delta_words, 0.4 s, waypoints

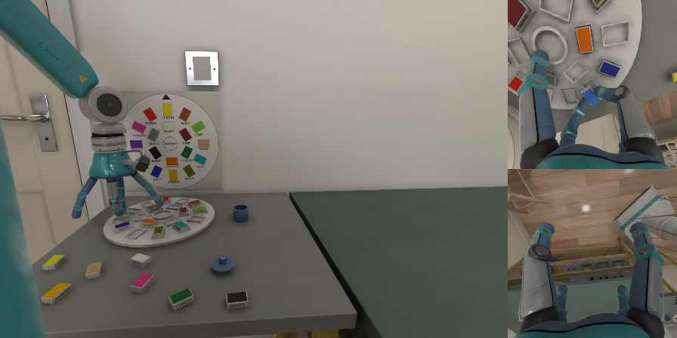R 512 -9 -248, 0 100 0, -66 0 75, 126, tips 0 -73 123, 72 0 123, 0 72 123, -72 0 123. L -287 209 464, 0 100 0, 35 0 -93, 12, tips 0 12 123, 79 0 121, 0 -14 123, -77 0 121. Base. Head 49 15. Camera 246, 0 25 97, 100 0 0

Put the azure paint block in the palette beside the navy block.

R right 0 L down 2 away 1 tipaway 0 close 12t500491496i497500501m500514493r502500501 B500500500
